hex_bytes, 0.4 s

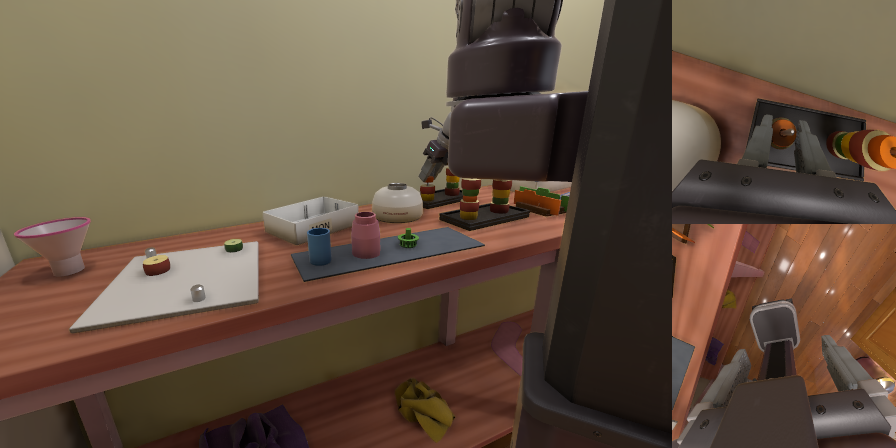R 624 33 550, 0 100 0, 87 0 -49, 94. L 282 190 1017, -27 83 49, 87 0 49, 31. Base. Camera 1141, -2 31 95, 100 5 0

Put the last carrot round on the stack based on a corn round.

8047FD8018008008000007DE803829800800800C77800800800
